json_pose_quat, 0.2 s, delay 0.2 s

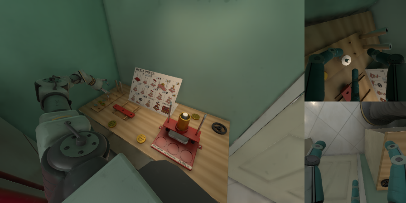R 399 -287 191, 0 0 -100, 37 93 0, 142, tips 0 -82 147, 71 41 147, -71 41 147. L 353 864 122, 60 23 -77, 72 27 64, 65, tips 0 40 146, 35 -20 146, -35 -20 146. Base. Head 44 39. Camera 86 61 596, 56 53 -64, 69 -72 0
{"right": {"position": [0.399, -0.287, 0.191], "rotation": [0.001, -0.189, -0.982, 0.002], "gripper": 0.142, "thumb": [0.000, -0.082, 0.147], "index": [0.071, 0.041, 0.147], "middle": [-0.071, 0.041, 0.147]}, "left": {"position": [0.353, 0.864, 0.122], "rotation": [0.192, 0.532, 0.775, 0.283], "gripper": 0.065, "thumb": [0.000, 0.040, 0.146], "index": [0.035, -0.020, 0.146], "middle": [-0.035, -0.020, 0.146]}, "base": [0.000, 0.000, 0.000], "head": [0.761, 0.687]}

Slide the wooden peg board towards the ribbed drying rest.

{"right": {"rotation": [0.002, -0.189, -0.982, 0.001]}, "left": {"position": [0.351, 0.863, 0.071], "rotation": [0.191, 0.531, 0.776, 0.283], "gripper": 0.060, "thumb": [0.000, 0.039, 0.147], "index": [0.034, -0.019, 0.147], "middle": [-0.034, -0.019, 0.147]}}
